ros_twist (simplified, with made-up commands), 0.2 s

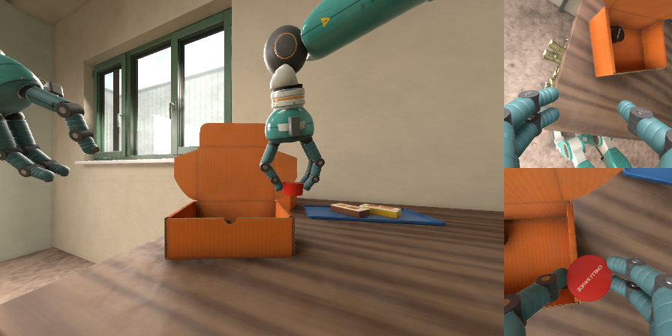R 534 -82 131, 30 -12 -95, -1 -99 12, 38, tips 0 -27 145, 12 27 147, -12 28 146. L 439 281 177, 29 -50 -82, -15 -87 47, 60, tips 0 40 145, 12 -38 147, -12 -38 146. Base. Head 0 0. Camera 183 0 161, 100 0 0, 0 -100 0

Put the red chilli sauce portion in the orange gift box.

right_twist: {linear: {x: 0.000, y: 0.215, z: 0.006}, angular: {x: 0.00, y: 0.00, z: 0.00}}
right_gripper: {position: 0.023}
right_thumb: {thumb_x: 0.000, thumb_y: 0.000, thumb_z: 0.000}
right_index: {index_x: 0.000, index_y: 0.000, index_z: 0.000}
right_middle: {middle_x: 0.000, middle_y: 0.000, middle_z: 0.000}
left_twist: {linear: {x: 0.000, y: 0.000, z: 0.000}, angular: {x: 0.00, y: 0.00, z: 0.00}}
left_gripper: {position: 0.061}
left_thumb: {thumb_x: 0.000, thumb_y: 0.000, thumb_z: 0.000}
left_index: {index_x: 0.000, index_y: 0.000, index_z: 0.000}
left_middle: {middle_x: 0.000, middle_y: 0.000, middle_z: 0.000}
cmd_vel: {linear: {x: 0.000, y: 0.000}, angular: {z: 0.00}}
head: {pan: 0.00, tilt: 0.00}
